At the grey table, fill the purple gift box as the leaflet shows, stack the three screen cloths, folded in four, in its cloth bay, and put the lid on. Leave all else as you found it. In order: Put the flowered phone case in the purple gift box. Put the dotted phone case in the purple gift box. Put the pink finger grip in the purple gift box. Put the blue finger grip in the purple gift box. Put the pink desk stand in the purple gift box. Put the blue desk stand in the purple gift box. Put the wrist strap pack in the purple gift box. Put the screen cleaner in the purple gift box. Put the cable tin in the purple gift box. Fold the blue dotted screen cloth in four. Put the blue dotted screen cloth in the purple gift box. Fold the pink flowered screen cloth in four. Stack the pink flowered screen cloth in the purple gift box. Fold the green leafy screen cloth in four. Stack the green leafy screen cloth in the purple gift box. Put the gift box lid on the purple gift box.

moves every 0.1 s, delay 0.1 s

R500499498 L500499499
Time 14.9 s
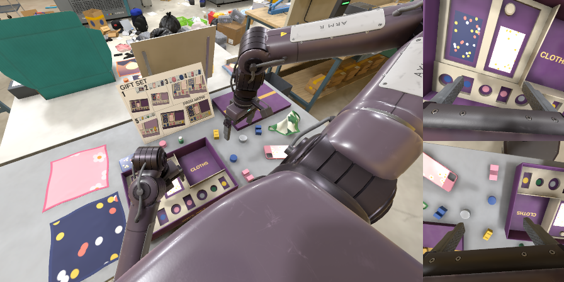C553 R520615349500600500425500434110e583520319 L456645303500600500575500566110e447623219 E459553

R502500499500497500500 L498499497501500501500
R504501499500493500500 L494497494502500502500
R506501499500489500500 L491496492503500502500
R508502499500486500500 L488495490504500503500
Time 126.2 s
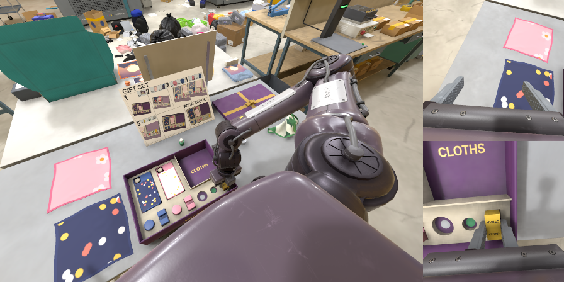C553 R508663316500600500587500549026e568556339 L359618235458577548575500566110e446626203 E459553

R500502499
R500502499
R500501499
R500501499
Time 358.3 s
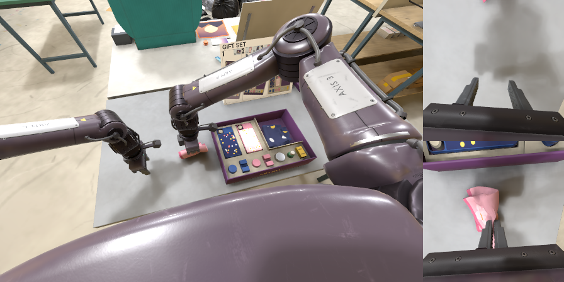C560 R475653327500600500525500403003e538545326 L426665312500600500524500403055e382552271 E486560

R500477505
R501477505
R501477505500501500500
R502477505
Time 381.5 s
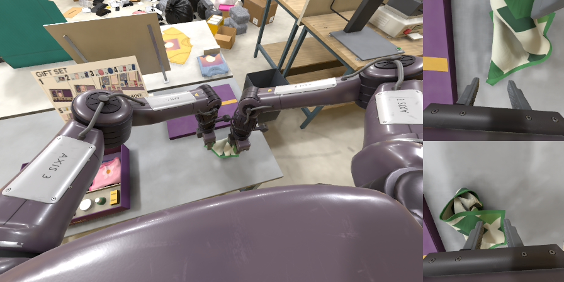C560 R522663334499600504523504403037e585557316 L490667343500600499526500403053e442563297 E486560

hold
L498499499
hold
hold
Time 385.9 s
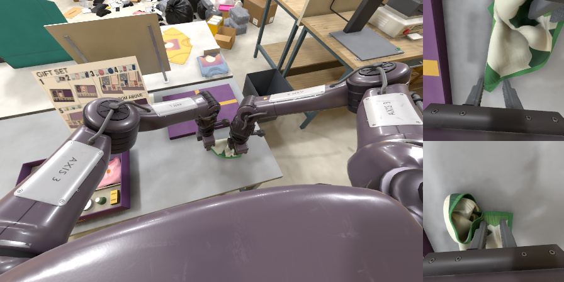C560 R522673336498600505523505403023e583561317 L489673343500600499526499403034e444567297 E486560

hold
L499502499
R500501498499500500500
R500502498499500500497 L499501499500499500494
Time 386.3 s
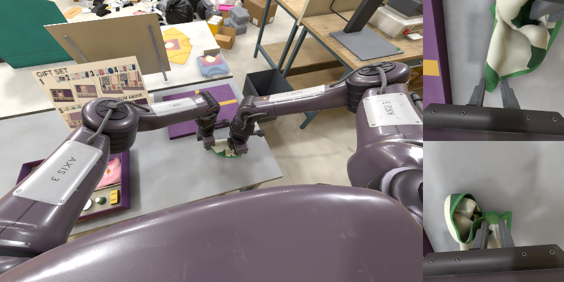C560 R522673336499600505523505403018e582561317 L490673343501600500526500403028e444567297 E486560

R500502498
L498502499
L498502499501500501500
R500502498500500500495 L498501499501500501494
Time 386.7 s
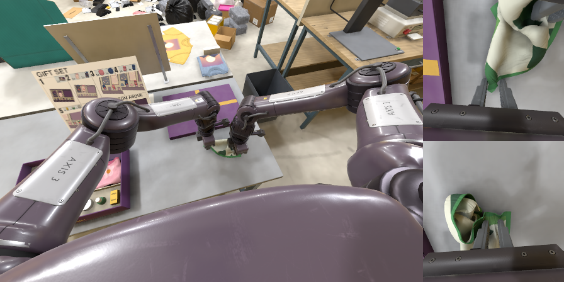C560 R522673336499600505523505403015e583561317 L490673343501600500526499403022e444567297 E486560

hold
R500502497499500499500 L498502499
hold
R500502498499500500497 L498502499500500500494
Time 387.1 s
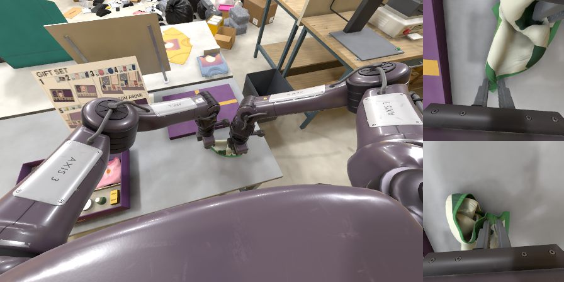C560 R522673336499600505522505403011e582561317 L490673343500600500526500403016e444567297 E486560

hold
R500502497500500499503 L498501499
hold
R500502497499500500497 L498502499500500501497
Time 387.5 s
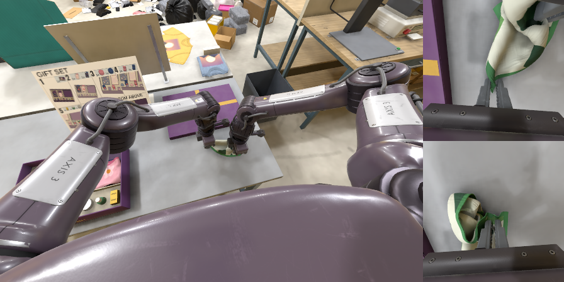C560 R522673336499600505522505403006e582561317 L490673343501600500526500403011e443567297 E486560

R501503497499500500500
L498501499
R500502498500500499497
hold
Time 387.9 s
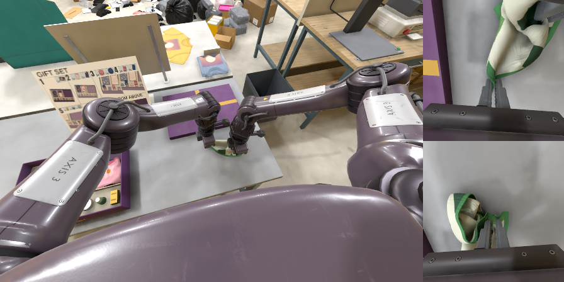C560 R522673335498600505522505403007e583561317 L489673343500600500526500403006e444567297 E486560

R500502498499500500505
R500502498499500500495 L499502499501499500495
hold
L498501498500500500500
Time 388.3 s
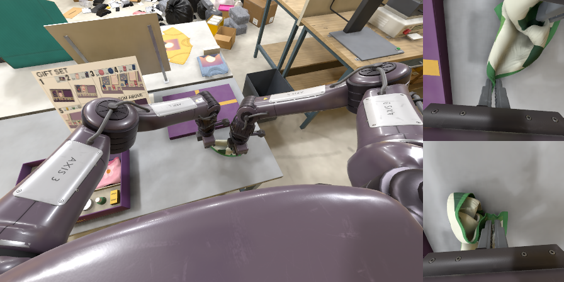C560 R522673335499600504522505403004e583561317 L490673343500600500526500403006e444567297 E486560

hold
L498502499
hold
hold
hold
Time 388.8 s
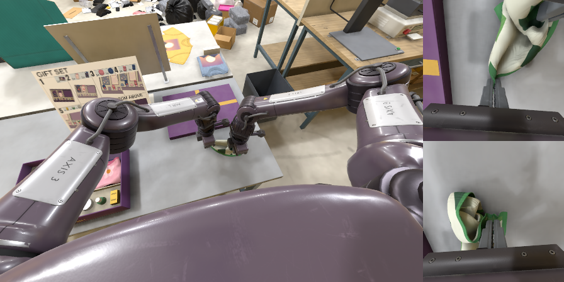C560 R522673335499600504522505403002e583561317 L489673343501600500526500403003e443567297 E486560

R500503499
hold
R500502498
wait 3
R500497498 L498497498
R501492497499499499500 L497492497
R501485497499499499500 L496485496
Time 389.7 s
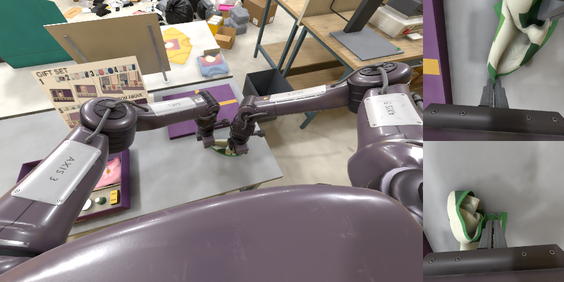C560 R523672335499600504522504403002e583561317 L489672342500600500526500403003e443566296 E486560

R501480496498499499500 L495480495
R501479495498499499500 L495478495
R502480496498499499500 L496479495500500501500
R501485497 L497484496
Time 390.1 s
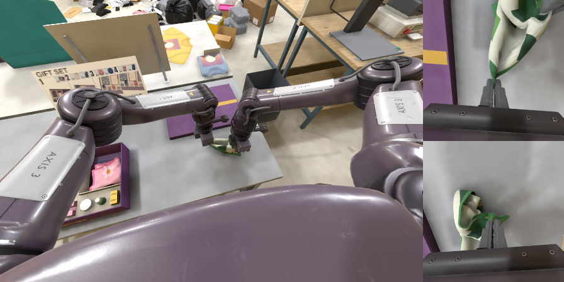C560 R523664333500600501524501403002e585558316 L488664341500600500526500403003e437562297 E486560

R501491498 L498490497
R500495498 L498495498
hold
hold
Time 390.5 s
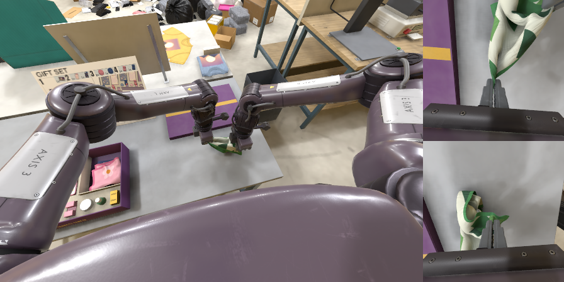C560 R524661333500600500524500403002e586556315 L487661340499600500526500403003e435559298 E486560

hold
hold
hold
R500500499
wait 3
R499494499500499500500 L496493496
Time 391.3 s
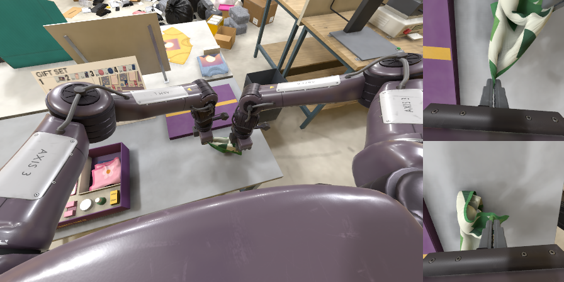C560 R524661333500600500524500403002e586556315 L487661340499600500526500403003e435559298 E486560

R498487499 L492486493
R497481499 L489480491
R496478499 L488477490
R497476499 L486475489
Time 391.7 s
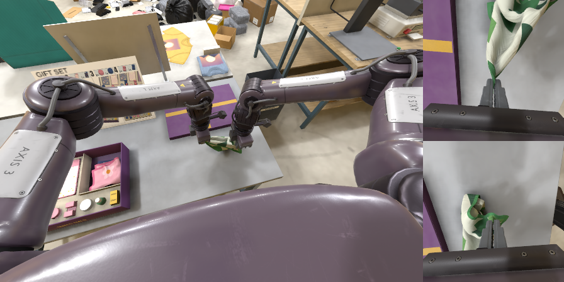C560 R523655333500600500525500403002e587554315 L484654337500600500526500403003e430556298 E486560

R497476499e499487501 L485475489e482482498
R497476499499499499500 L484474489e484474497
R498475499 L483474489e487473496
R498475498500499499500e498486501 L483474489e487477495
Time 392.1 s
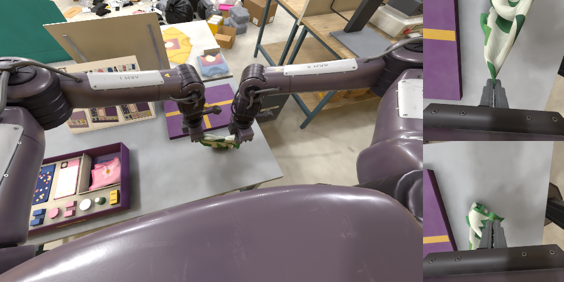C560 R521644333500600500526500403002e587548315 L479642333501600501526500403003e421547296 E486560

R497477497e496482501 L482475488e488475494
R497478496e493479502 L480475487e486475492
R497478496e492478502 L479475487e485479491
R496478496e490478502 L478475487e488476490
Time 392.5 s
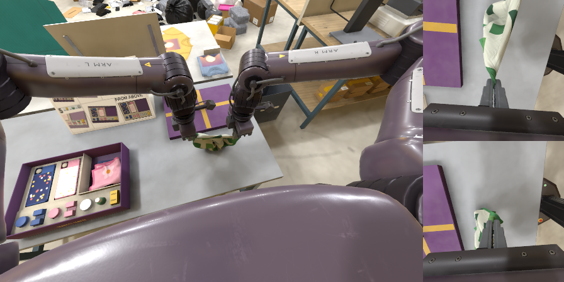C560 R518635333498600500527501404002e586541315 L474633329502600501525500403003e414536293 E486560

R494478496e489477501 L480475486e488475488
R494479494e488477501 L480475486e486480487
R495479494e488478500 L479475485e485483487
R495479495e489481500 L478475485e488477484
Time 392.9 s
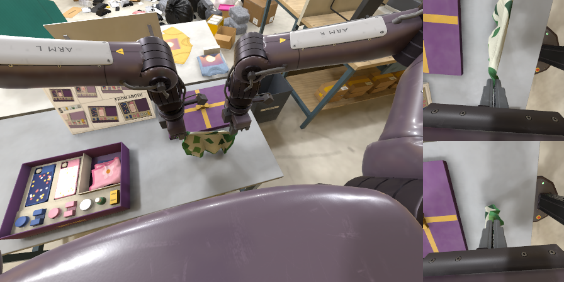C560 R513623331498600500527501404002e583531315 L467620323501600501525500403002e407526288 E486560

R496480495e489481499 L478476485e489476483
R498482495e488480498 L479478486e489482485
R500485496e490484499 L480481487e490488487
R502490498e491491500 L482486489e493489489
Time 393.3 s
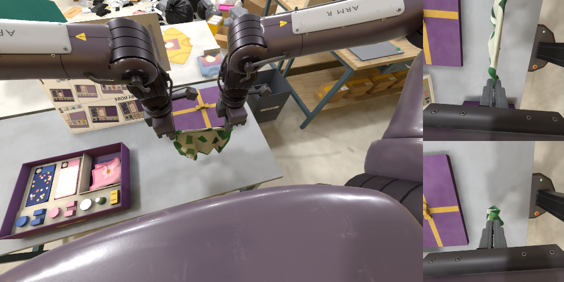C560 R508614329497600500527501404002e579522315 L462610318502600501525501403002e401518281 E486560

R504494499 L484491490e496490491
R506498500 L487496493e499493495
hold
hold
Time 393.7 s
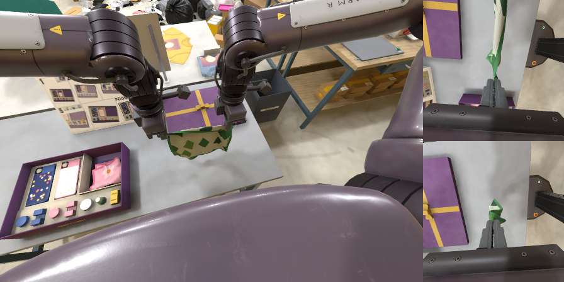C560 R508612329500600500527500404002e577519314 L458607315500600500526500403002e399514276 E486560

hold
hold
hold
hold
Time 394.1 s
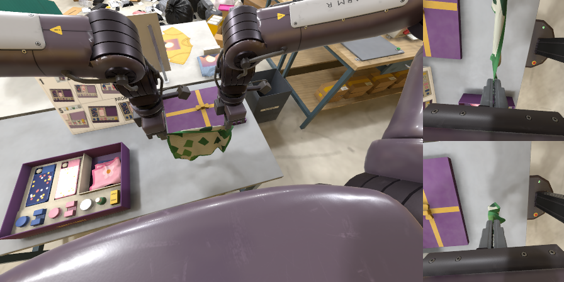C560 R508612329500600500527500404002e577519314 L458607315500600500526500403002e399513276 E486560

R501500499
hold
hold
hold
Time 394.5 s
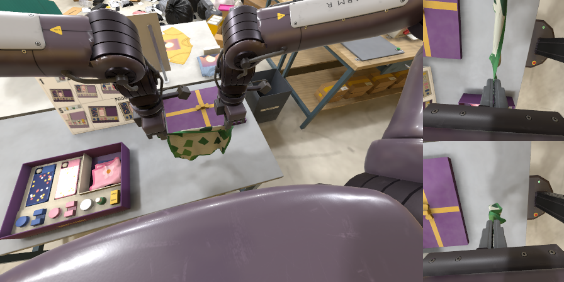C560 R508612329500600500527500404002e577519314 L458607315500600500526500403002e399513276 E486560

hold
hold
hold
hold
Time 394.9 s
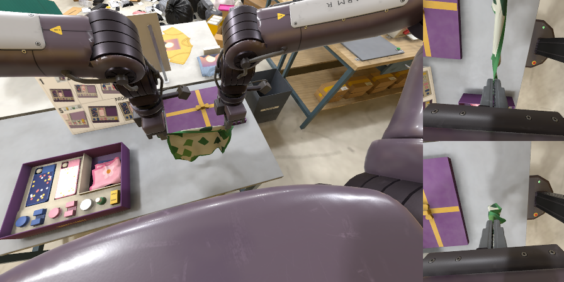C560 R508612329500600500527500404002e577519314 L458607315500600500526500403002e399513276 E486560

hold
hold
hold
hold
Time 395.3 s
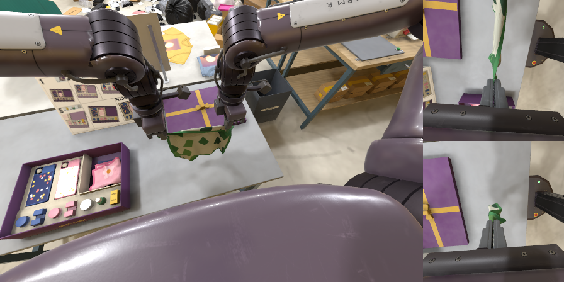C560 R508612329500600500527500404002e577519314 L458607315500600500526500403002e399513276 E486560

hold
hold
hold
hold
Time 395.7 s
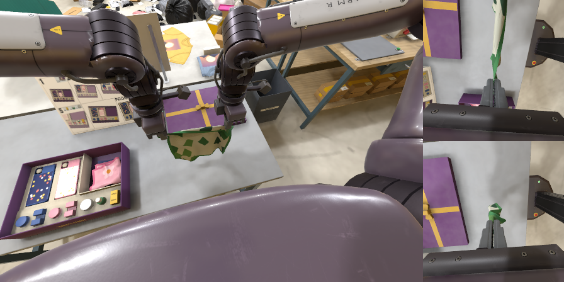C560 R508612329500600500527500404002e577519314 L458607315500600500526500403002e399513276 E486560

hold
hold
hold
hold
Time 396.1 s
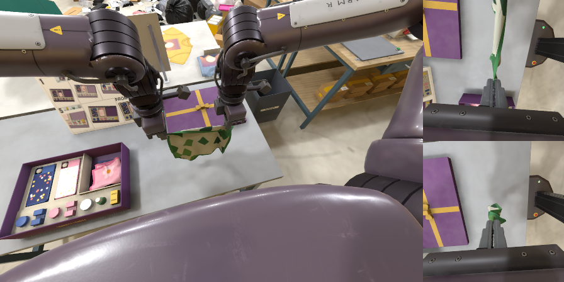C560 R508612329500600500527500404002e577519314 L458607315500600500526500403002e399513276 E486560

hold
hold
hold
R502502495 L501502494
R503504490 L502504490
